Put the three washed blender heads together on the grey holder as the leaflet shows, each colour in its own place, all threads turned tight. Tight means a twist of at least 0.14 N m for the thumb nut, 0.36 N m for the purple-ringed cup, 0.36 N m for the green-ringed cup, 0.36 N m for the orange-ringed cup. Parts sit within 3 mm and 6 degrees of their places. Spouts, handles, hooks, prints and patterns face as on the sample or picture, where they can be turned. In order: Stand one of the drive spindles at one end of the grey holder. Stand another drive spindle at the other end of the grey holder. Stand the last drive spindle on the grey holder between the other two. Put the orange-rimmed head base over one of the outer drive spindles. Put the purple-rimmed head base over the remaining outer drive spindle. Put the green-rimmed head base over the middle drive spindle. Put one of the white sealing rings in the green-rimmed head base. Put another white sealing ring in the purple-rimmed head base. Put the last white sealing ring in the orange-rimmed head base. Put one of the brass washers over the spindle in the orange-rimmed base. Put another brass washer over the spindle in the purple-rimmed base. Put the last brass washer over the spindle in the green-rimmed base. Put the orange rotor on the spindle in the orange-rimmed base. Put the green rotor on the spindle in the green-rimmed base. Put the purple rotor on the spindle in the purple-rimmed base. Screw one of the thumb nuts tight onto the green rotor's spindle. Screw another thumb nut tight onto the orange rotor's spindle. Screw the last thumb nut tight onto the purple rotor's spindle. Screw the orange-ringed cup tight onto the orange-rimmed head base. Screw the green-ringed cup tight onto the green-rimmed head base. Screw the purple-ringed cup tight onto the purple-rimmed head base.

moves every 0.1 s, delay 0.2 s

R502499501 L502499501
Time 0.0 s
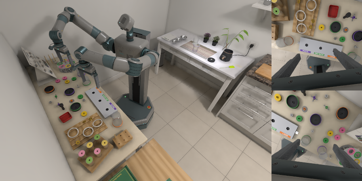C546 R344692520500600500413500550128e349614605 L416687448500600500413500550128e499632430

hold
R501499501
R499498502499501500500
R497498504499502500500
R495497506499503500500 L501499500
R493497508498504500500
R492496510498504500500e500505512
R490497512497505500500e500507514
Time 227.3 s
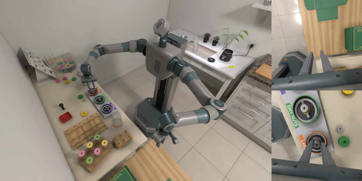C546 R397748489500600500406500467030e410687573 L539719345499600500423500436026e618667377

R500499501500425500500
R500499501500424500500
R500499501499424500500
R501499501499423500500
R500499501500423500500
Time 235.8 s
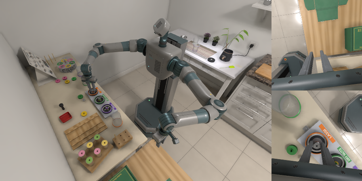C546 R397748489500600500600500506030e410683574 L540719345499600500423500436026e618667377

hold
R501500501
R501500501500501500500
R501500501500515500500
R500500501500534500500e500499499
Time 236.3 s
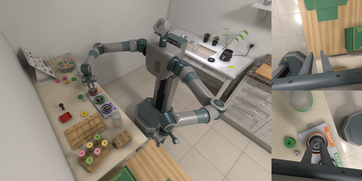C546 R397748489500600500599500512024e410683573 L540719345499600500423500436026e618667377

R500500501500550500500
R500500501500559500500
R500500501500562500500
R500500501500563500500
R499500501500563501500
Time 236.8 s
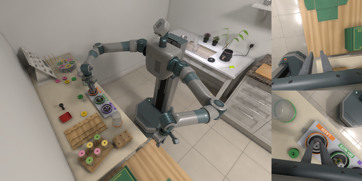C546 R397748489500600501588500453024e410683573 L540719345499600500423500436026e618667377

R499500502500562501500
R499500502500548501500
R499500502500529501500
hold
hold
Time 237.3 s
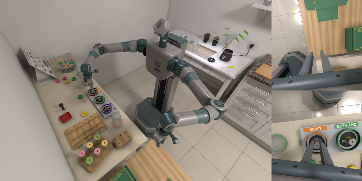C546 R397748489501600500534500406024e410685573 L540719345499600500423500436026e618667377

hold
hold
R499500502500517501500
R499500502500534501500
R499500502500548500500
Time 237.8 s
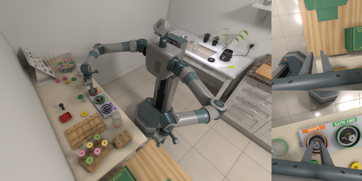C546 R397748489501600500527500404024e410685573 L540719345499600500423500436026e618667377

R499500502500554500500e500500498
R499500503500556500500
R500500503501556500500
R500500503501556500500
R500500503501554500500
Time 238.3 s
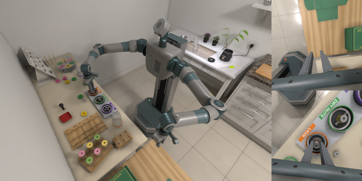C546 R397748489500600499459500409024e410685574 L539719345499600500423500436026e618667377

R500500502500540500500
R501500502500523500500
hold
hold
hold
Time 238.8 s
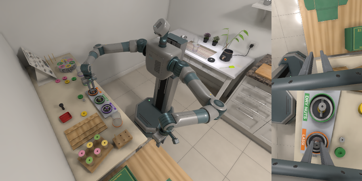C546 R397748489500600500420500440023e410686573 L539719345499600500423500436026e618667377

hold
R501499502500508500500
R501499502500515500500
R501499502500515500500
hold
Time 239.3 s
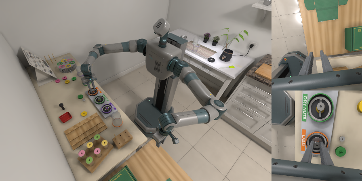C546 R397748489500600500417500445024e410686574 L540719345499600500423500436026e618667377

R500499502
hold
hold
R500499502500508499500
R500499502500515500500
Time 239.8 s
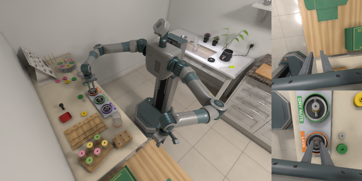C546 R397748489500600500412500452024e410687574 L540719345499600500423500436026e618667377

R500499502500515500500
hold
R501499501
hold
hold
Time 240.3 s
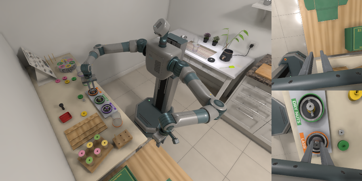C546 R397748489500600500407500464024e410687574 L540719345499600500423500436026e618667377

hold
R501499501500500500512
hold
hold
hold
hold
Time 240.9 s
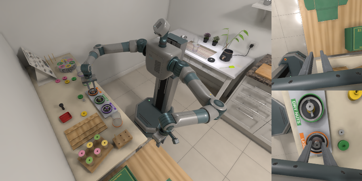C546 R397748489500600500407500464036e410687573 L540719345499600500423500436026e618667377

hold
R500499501500478500495
R500499501500456500500
R500499501500438500500
R500500501500435500500
R500500501500451500500
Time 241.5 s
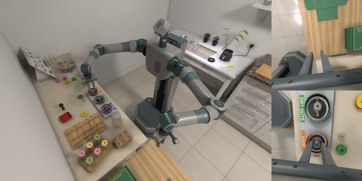C546 R397748489500600500425500433031e410686573 L540719345499600500423500436026e618667377

R500500501500472500485
R501499501500488500500
hold
hold
hold
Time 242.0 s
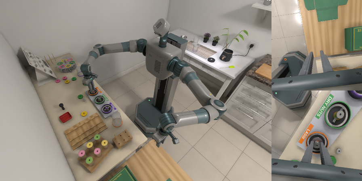C546 R397748489500600500460500408023e410686573 L540719345499600500423500436026e618667377

hold
hold
R500499502500504500500
R500499502500507500500
R500499501500507500500
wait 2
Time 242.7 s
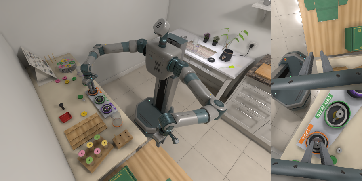C546 R397748489500600500455500411023e410686573 L540719345499600500423500436026e618667377

hold
hold
R501499502499508500500e500499500
R501499502499514500500
R501499502500514500500
hold
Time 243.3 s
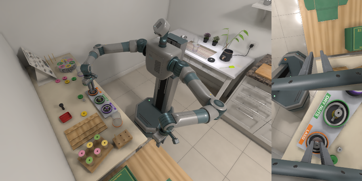C546 R397748489500600500451500413023e410686573 L539719345499600500423500436026e618667377

hold
hold
hold
hold
R500499502500501500512
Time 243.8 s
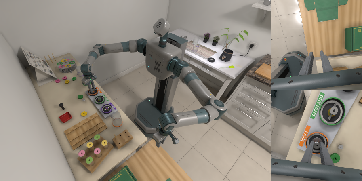C546 R397748489500600500443500418024e410686573 L540719345499600500423500436026e618667377

hold
hold
hold
R500495500
R500487500500499500500
R498479498500491500500
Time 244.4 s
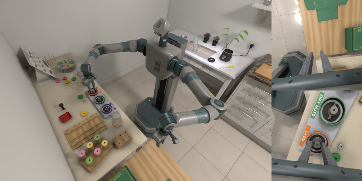C546 R397748489500600500442500418036e410686573 L539719345499600500423500436026e618667377

R495474495500478500500
R492476491500464500500
R489481487500452500500
R487488485500445500500
R485492484500441500500
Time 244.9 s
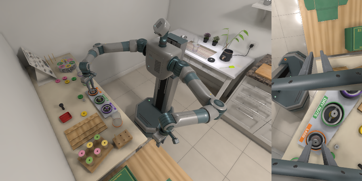C546 R395741487500600500465500406036e410681570 L540719345499600500423500436026e618667377

R485496484500440500500
R485500484500439500500
R485505483499439500500
R484509483499439500500
R484512484499439500500
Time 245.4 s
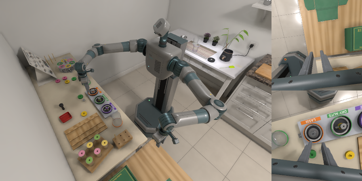C546 R388739479500600501551500414036e410680561 L540719345499600500423500436026e618667377

R485513484499439501500
R485513484499439501500
R485514484500439501500
R486513484500442500500
R487512486500448500500
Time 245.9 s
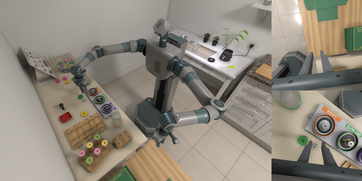C546 R383744473500600500596500473036e412681552 L540719345499600500423500436026e618667377

R489510489499457500500
R492507492499467501500
R495505495499478501500
R498502498
R499501500500495500500
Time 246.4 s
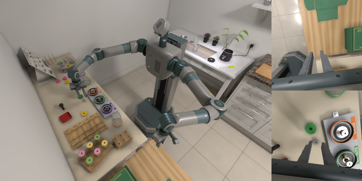C546 R378748467500600500594500535036e414682545 L540719345499600500423500436026e618667377

hold
hold
hold
hold
R501506502
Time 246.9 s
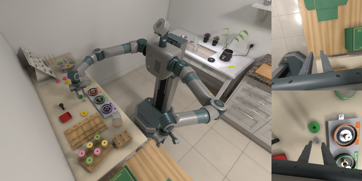C546 R378749467500600500591500542036e414682545 L540719345499600500423500436026e618667377

R502513502
R503520502
R502523502
R502522501
R501520501
R501513501
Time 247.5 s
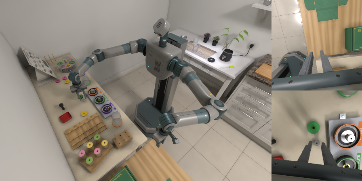C546 R378756467500600500591500542036e414686545 L540719345499600500423500436026e618667377

R500507501500500500464
hold
R501500502
hold
hold
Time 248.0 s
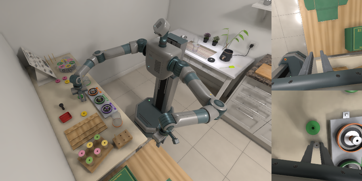C546 R378759467500600500591500542023e414687544 L540719345499600500423500436026e618667377

hold
R501491501
R503482500500497500500
R511470496499486500500
R521464491499473500500
R533466486500459500500
R541472482500448500500
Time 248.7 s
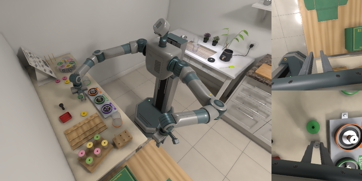C546 R381752466500600500585500552023e414684545 L539719345500600500423500436026e618667377

R546477479500442500500
R548480478500439500500
R548482478500438499500
R549485478500438499500
R549489478500438499500
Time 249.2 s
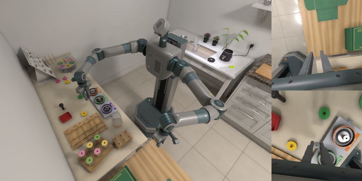C546 R398743457499600500524501597023e414679542 L540719345499600500423500436026e618667377

R549491478500438500500
R549493478500438500500
R549494478500438500500
R549495478500438500500
R547497478500439500500
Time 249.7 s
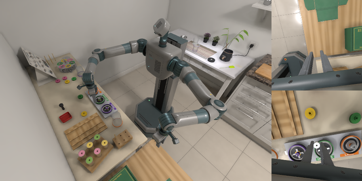C546 R418740448500600500442500582023e417677533 L540719345499600500423500436026e618667377

R544500480500443500500
R539503483500450499500
R531507487500461499500
R522508491500472499500
R513507496499484500500
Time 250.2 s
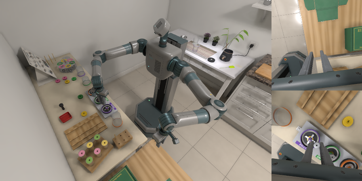C546 R434740440500600500403500525023e422677524 L540719345499600500423500436026e618667377

R506503499499492500500
hold
R500499501500499500500
hold
hold
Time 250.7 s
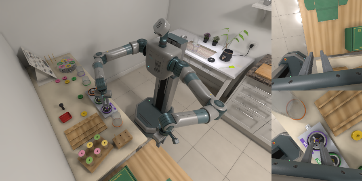C546 R438742438500600500400501506023e422678523 L540719345499600500423500436026e618667377

R500504501
R500508501
R500511501
R500510501
R500509502
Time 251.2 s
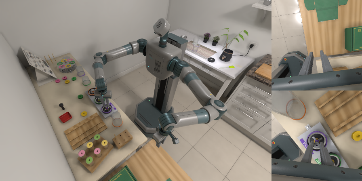C546 R438744438500600500400500506023e423679522 L540719345499600500423500436026e618667377

R501507502
R500505502
hold
hold
R500500501500523501504
